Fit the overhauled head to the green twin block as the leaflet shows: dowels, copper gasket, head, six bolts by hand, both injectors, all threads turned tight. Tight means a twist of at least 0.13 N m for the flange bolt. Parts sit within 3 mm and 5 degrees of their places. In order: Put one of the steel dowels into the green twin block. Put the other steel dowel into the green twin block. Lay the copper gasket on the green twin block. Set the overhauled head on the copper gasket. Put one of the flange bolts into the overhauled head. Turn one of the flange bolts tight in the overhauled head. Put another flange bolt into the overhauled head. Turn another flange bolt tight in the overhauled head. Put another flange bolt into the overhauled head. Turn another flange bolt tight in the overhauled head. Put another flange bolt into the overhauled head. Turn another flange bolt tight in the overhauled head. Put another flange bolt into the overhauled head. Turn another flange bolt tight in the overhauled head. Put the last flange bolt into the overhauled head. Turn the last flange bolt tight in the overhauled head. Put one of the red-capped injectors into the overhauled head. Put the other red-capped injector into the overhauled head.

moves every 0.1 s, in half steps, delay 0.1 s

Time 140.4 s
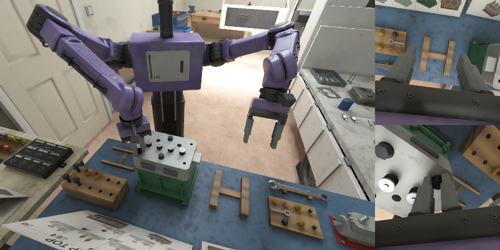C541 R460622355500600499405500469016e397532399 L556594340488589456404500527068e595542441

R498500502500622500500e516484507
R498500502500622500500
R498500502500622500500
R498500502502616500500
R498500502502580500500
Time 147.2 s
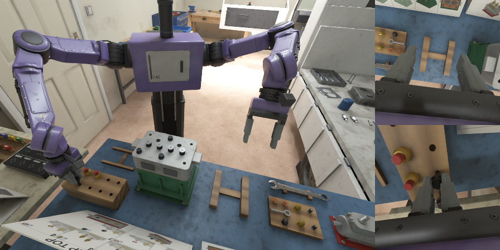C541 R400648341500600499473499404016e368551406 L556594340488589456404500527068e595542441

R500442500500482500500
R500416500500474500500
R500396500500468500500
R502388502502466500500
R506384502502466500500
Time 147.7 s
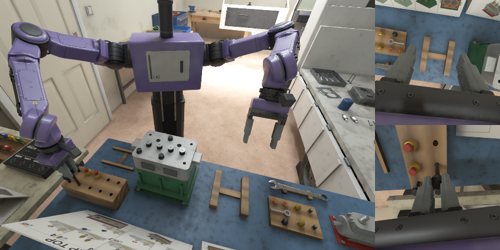C541 R400632341500600499491499400016e367543412 L556594340488589456404500527068e595542441

R510382502502464500500
R516380503500464500500
R520378505500464502500
R530380507500464502500
R542386510502462502500
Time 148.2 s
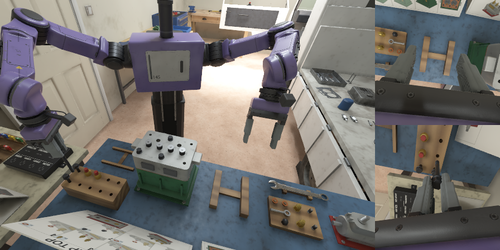C541 R403605341500600499519499402016e369534417 L556594340488589456404500527068e595542441

R565408515502460500500
R587432522502458500500
R607462527500460500500e542468490
R617484529500462500500e547474484
R621496529500464498500
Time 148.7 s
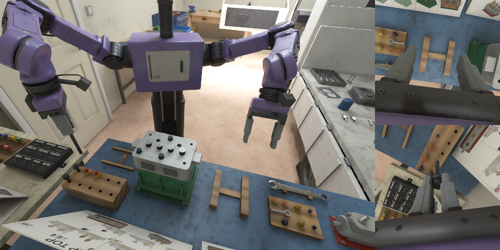C541 R421588346499600500549500413016e378526416 L556594340488589456404500527068e595542441

R621500529500464498500
R621500529500464498500
R621502529500464498500
R621502529500464498500
R623500529500464498500
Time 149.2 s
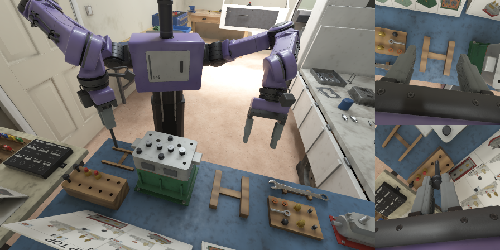C541 R449588352500600500572500430016e391523410 L556594340488589456404500527068e595542441

R623500529500464500500
R623500529500466500500e581494475
R621502529500466498500e585496480
R621500527500464498500
R621502527500464498500
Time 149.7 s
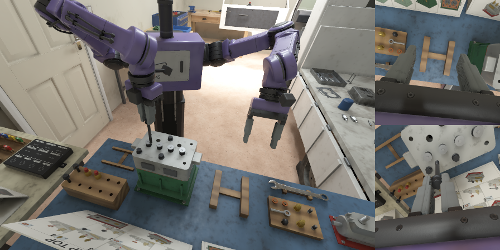C541 R474588358499600500587501451016e406522405 L556594340488589456404500527068e595542441

R621500527498464498500
R615502527498468498500
R603500524500470498500
R579500519500478498500
R552500512500486498500
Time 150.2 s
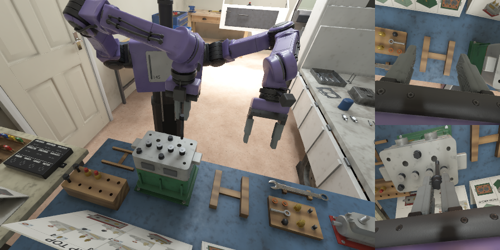C541 R503589365499600500598501478016e429526402 L556594340488589456404500527068e595542441

R524500505
R508498500500496498500
hold
hold
hold
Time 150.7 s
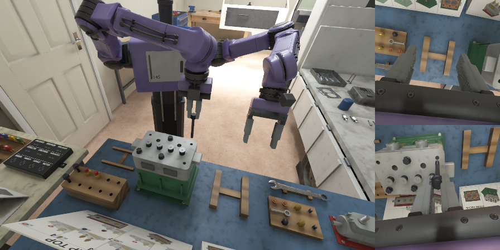C541 R508589366501600500599499483016e432527401 L556594340488589456404500527068e595542441

R500512500
R500524502
R500540502e504506496
R500544502500500502500e504508494
R500544502e504510492
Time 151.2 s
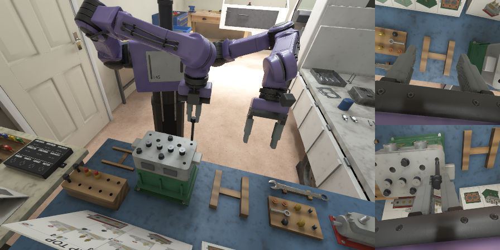C541 R508595366500600500599500483016e432528401 L556594340488589456404500527068e595542441

R500538502
R500544500
R500554500
R500570500
R498576500
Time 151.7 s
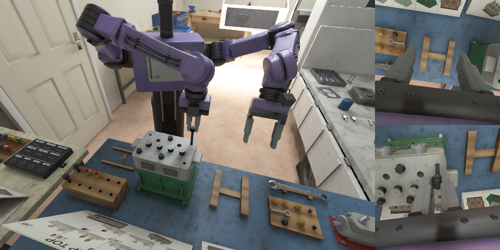C541 R508607366499600500599501483016e433532397 L556594340488589456404500527068e595542441

R498574502
R498564500
R498546500
R498532500498508500500
R498516500498544500500e506498504
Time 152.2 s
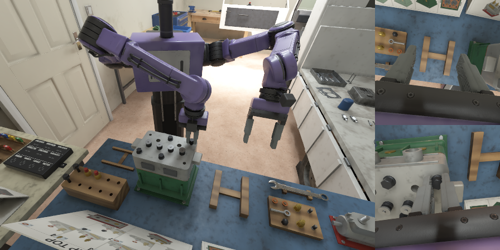C541 R508620366500600500598500482016e433538394 L556594340488589456404500527068e595542441

R500506500500584500500e508490508
R500504500500612500500
R500504500500620500500
R498504500500622500500
R498504500500622500500e511488513
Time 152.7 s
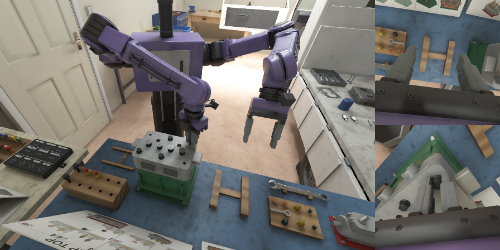C541 R508621366500600500556500417016e435536396 L556594340488589456404500527068e595542441

R498504500500622500500
R498504500500622500500
R498504500500622500500e513486515
R498504500500622500500
R498504500500622500500
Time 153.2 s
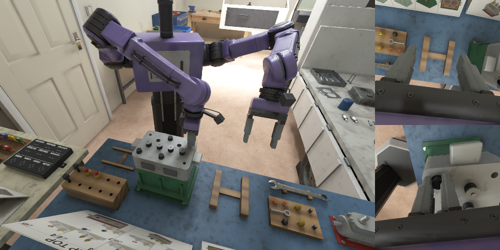C541 R508621366500600500463500407016e438532399 L556594340488589456404500527068e595542441

R498504500500622502500e517486517
R498504500500620502500
R498504500500620500500e523484523
R498504500500622500500
R500504500500622500500e513492513
